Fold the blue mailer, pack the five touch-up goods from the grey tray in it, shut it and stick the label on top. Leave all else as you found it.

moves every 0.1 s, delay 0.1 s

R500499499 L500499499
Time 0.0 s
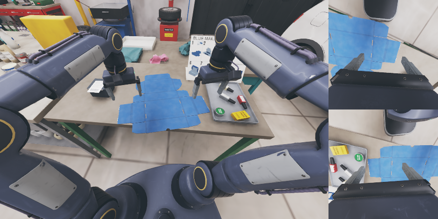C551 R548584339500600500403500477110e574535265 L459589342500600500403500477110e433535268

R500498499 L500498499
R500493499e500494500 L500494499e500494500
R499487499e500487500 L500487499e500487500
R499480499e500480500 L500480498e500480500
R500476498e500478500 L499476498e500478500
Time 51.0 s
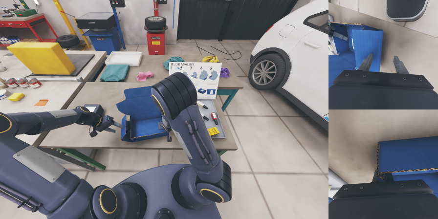C551 R503673353490588547402500480009e508548300 L428660338552584512417554483062e400554276

L538494507
L538498507500500500495
L536501507503500501500
L533504507506500503500
L522510504508499513500
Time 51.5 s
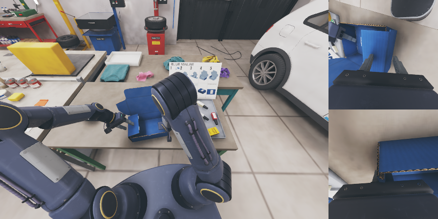C551 R503673353491588547402500480009e508548300 L445657342552585512417553483057e406552280

L510514502510498522500
L505513500510497526500e547481506
L503512500510496524500e554483508
L502512499509495521495e565487510
L501514499509495521500e582492511
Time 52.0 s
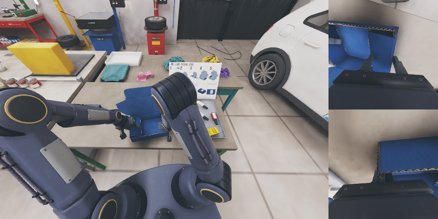C551 R503673353491588547402500480009e508548300 L451664343518594530404523485057e424545283

L500515498509494520500e597500510
L499515498510495517486
L495515498511496511500
L496514499510499504490
L493510498506500501490
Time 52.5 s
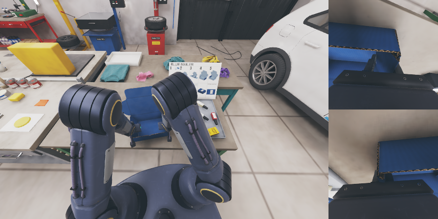C551 R503674353491588546402500480009e507548301 L449670343490588546402500479038e464545288

L493506498502500501490e508507506
L493502497500499501485
L493500497500499500490
L495499498500500500490
R499502502503500501500 L495499499500500500490
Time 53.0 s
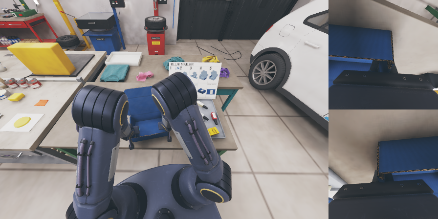C551 R503673353491588546402500480009e507548300 L447672342490587549402501479021e468548289

L496499499500500501490
L497499499500500501490
R500502501 L499499499500500501492
L499499499500500500493
L500500500500500500494
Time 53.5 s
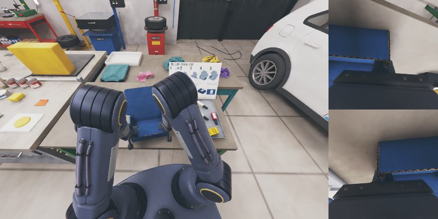C551 R503673354490588547402500480009e508548301 L446671342490587549402500480012e467547289

L501500500500500500494
L501500499500500500495
L501499499
L502499500500500500495
L502499500500500500495
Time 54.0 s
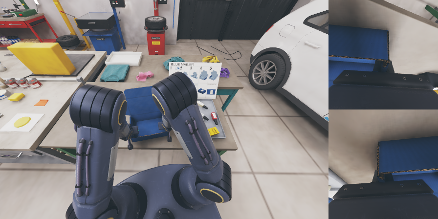C551 R503673354490588547402500480009e508548301 L446671342490587549402500480009e467547290

hold
hold
hold
hold
hold
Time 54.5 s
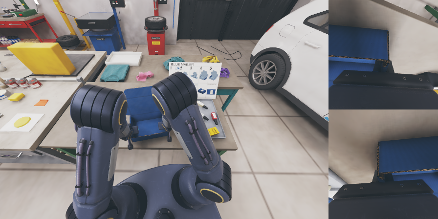C551 R503673354490588547402500480009e508548301 L446671342490587549402500480009e467547290

L502504500
L502509499
L502513499
R500501501503500501519 L502516499500500500519
L502516499
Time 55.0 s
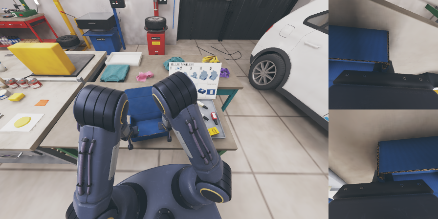C551 R503674354491588546402500480009e508548302 L446673342490586550402500480009e467548291

hold
hold
R500503501
hold
R500502501 L501508501503499501500
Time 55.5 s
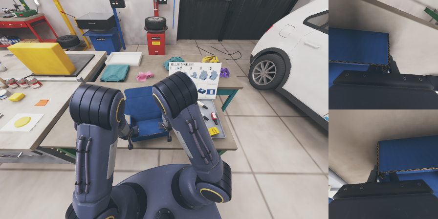C551 R503673354490588547402499480028e508548301 L446674342491588546402501480028e465549292

R500497501500500499500 L500502501502499501500
R500490500498500499500 L501494501499499500500
R500479497493500498500 L501479498494499499500
R502468494487500497500 L501466494488499498500
R505458497480501496500 L500458495484500498500
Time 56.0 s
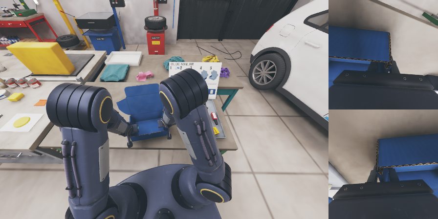C551 R503667353492591540402500480028e513544298 L447668341493592540402501479028e459545287

R508453504476502496500 L497460501482501498500
R523458511477506496500 L492461503482506498500
R544472514482513498540 L485463499485515499500
R562486513487520499500 L478466493488522500500
R578497513491525498500 L466473486491526502500
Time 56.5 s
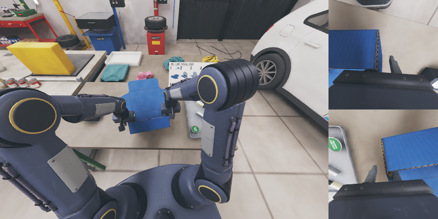C551 R511649356496600507401497490044e534537297 L447649342499599514400500492040e438538276

R499500499501499500487 L501500499501499500500
hold
hold
hold
hold
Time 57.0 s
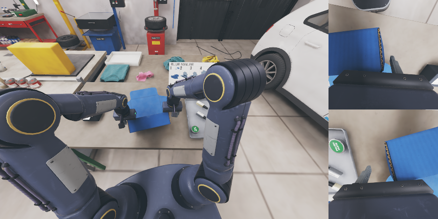C551 R511648355495600506401495491071e538537298 L448647342499599512400499494033e438538276

hold
hold
R506500500500501498500
L492500497499500502506
L492500497
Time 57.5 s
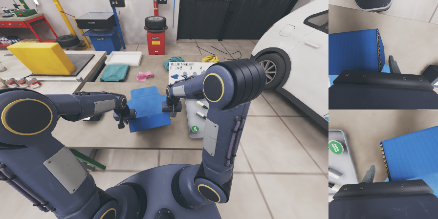C551 R511648355494600505400494492047e537537298 L449647342501599513400502495032e437538276

hold
R507500501500501498507
hold
hold
R506501501
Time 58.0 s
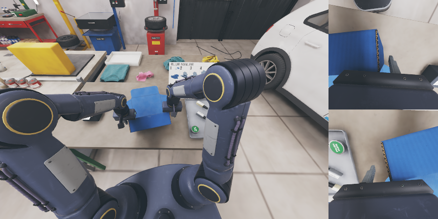C551 R511648355495600505401495491047e537537298 L448647342500599512400501495032e437538276

hold
hold
hold
hold
Le509499500
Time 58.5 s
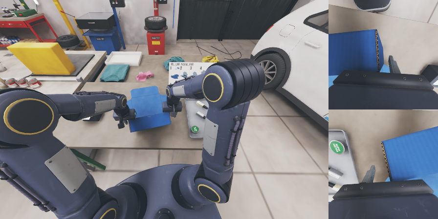C551 R511648355495600505400495491047e537537298 L448647342500599512400500495032e437538276

Le519498499
Le524498499
Le524499500
Le525499500
R505500501 Le526500501
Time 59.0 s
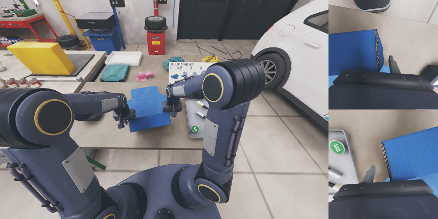C551 R511648355495600505400496491047e537537298 L448647342500599512400500495032e446537276

Le527502501
Le527503501
Le527505501
R505500501502501499490 L495500497502501501500e521503499
R505500500504501500500 L495499497504501501500e511500495
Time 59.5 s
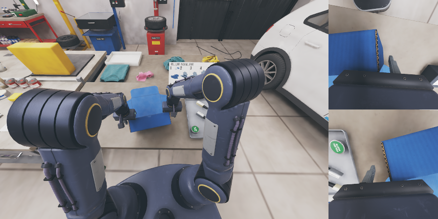C551 R511648355495600505400496491047e537537298 L448647342499599512400500495032e460538276

R505500499508501501500 L494499496507501502500e502496490
R505501498511502502482 L494500495511500503500e498493486
R506503498514502503500 L494501494515500504500
R508506498517502503500 L493503494517501504500
R507508499518502503500 L492505494518501504500
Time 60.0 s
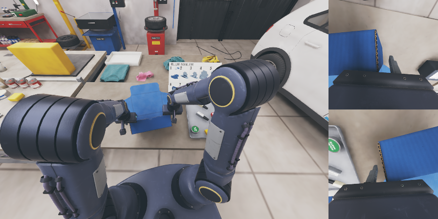C551 R511649354491597522401493490032e538535293 L449648342495595529400496494033e464537271

R506509499519502503500 L492508494519501504500
R506511499519502504505 L492509494519501504500
R506513499519502504500 L491511495519501504500
R506514500519503504500 L491512495519501505500
R506515501518503504500 L491513496519501505500
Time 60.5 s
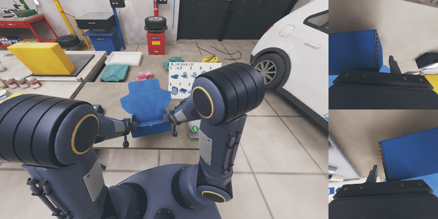C551 R510654354485584553401490487032e529535288 L448653341488580559401491492034e461536270

R507515502517503504500 L492513497518501504500
R508516502516502504500 L493515497517501503500
R508516503515502504500 L493515497515502503500e501530547
R508515503513503503500 L493514497513501503500e501533546
R508513503511503503500 L493513498511501503500e500533540
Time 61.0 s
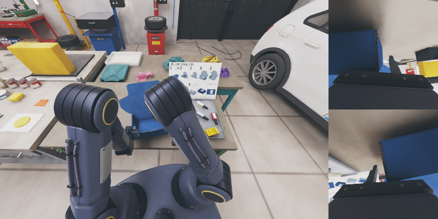C551 R509661354480566572402488484032e504548295 L447659341485561578401488490034e462545288

R508512502509503502500 L492511497509501502500e498531535
R508509502506503502500 L493509497506501502500e496524525
R508506501 L493506496
R509505501 L494505495
L494503495
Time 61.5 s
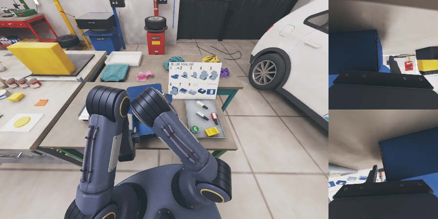C551 R509666355478554581402486483033e492562303 L447664342483549585402487488034e463558302

hold
hold
R505498499500501491500 L498501498497497493500
R502494499499499484500 L502500500494493485500
R499496501492499486500 L502501503488494487500
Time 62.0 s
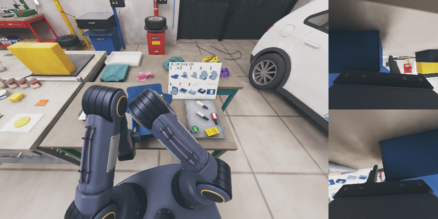C551 R509665354482556581402493483029e490561301 L447664342484553583401493485030e462557301

R498503503484500492490 L503505504482497492490
R499509504479501495492 L502509505478500495491
R500512503478501495484 L501512504478500496483
R500513502479500496500 L499513502479500496500
R501513501481500497481 L499513501481500497476
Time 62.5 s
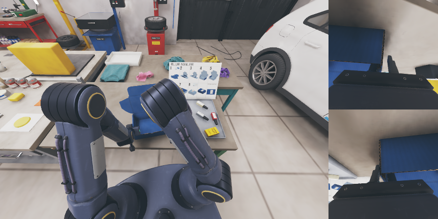C551 R508668356490576564402501483019e501549296 L448668345489576564402501482025e453547292

R502509501488500498500 L499508500488500498500
L499504499
hold
hold
hold
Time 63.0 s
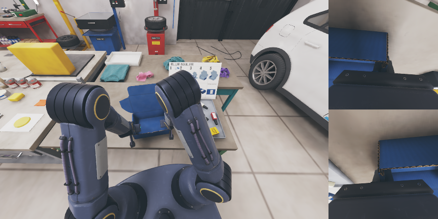C551 R507671357491586550402501481008e510547301 L449671346491586550402500482009e456546291

R506504499 L495502497
R506508498 L495507497
R506513498 L495512497
R506517498 L495516497
R506520498499501499514 L495520497499500499514
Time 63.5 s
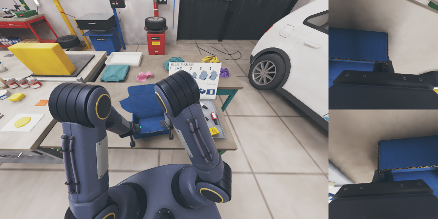C551 R506672358491586550402500481009e509547302 L449672346490586550402500482009e456547293

R506518499498501498503 L495518497
hold
hold
R504511501 L494512498501501500489
hold
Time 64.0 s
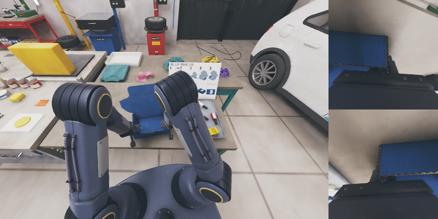C551 R507674357493588546401501483013e509549304 L449674346492588547402501481023e456548294

R504509502504500501519 L494510500503501501509
R504505502 L494506500
R504501502 L494501500
R504498502 L495498500
R504497502 L496497500
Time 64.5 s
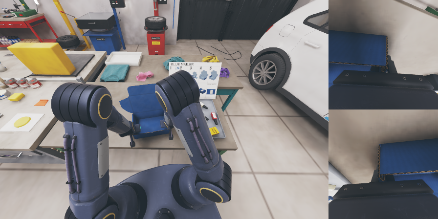C551 R508673357493588547401501483019e510548303 L449673345491588546402500481026e457547293

R501498501 L497498500
L498499500
hold
hold
hold
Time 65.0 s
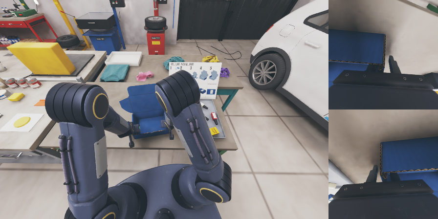C551 R508672357493587548401501483032e510547302 L448672345491587548402500482033e455547292

hold
R499494500498500500500 L501494505498501500500
R498487501495500500500 L503487509495501500500
R498477499490500499500 L504477506491501499500
R500470496485500498500 L504470499486501498500
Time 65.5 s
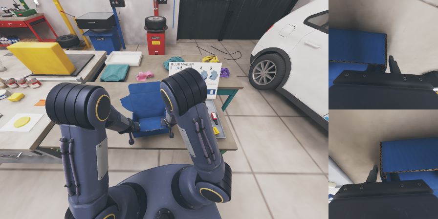C551 R508669357493589544401500483032e513545301 L449669347492589544401500483033e457546290

R504460500480501497500 L501464498482501497500
R510454506476503496500 L499462502480502497500
R526460511477507497500 L491463502482508499500
R546476512483513499536 L482466498485517500500
R562491510489519500500 L474472493490523501500
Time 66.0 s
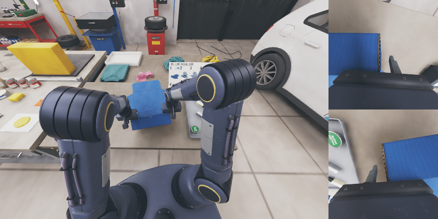C551 R513650359498599511401499489037e534538299 L449651348499599516400500491038e464541281

R579498509492525499500 L462475488492527503500
R497500498501499500486 L501501499501498499500
L508509501504489497500
hold
hold
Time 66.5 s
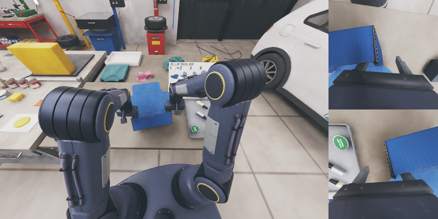C551 R516648359496600507400497492083e538538300 L449647348496599510400496499075e464541281

hold
R507501501500501498500
hold
hold
L490502497
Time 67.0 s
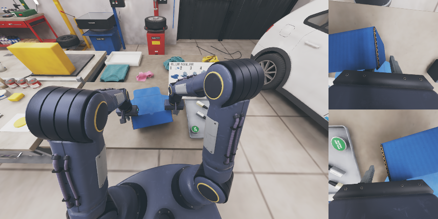C551 R514648359495600505400495494052e538538300 L451646348502599512400502501038e461540280

R509500501501501497505 L491502497499501503505
hold
hold
L491501497
L492501497500500502500
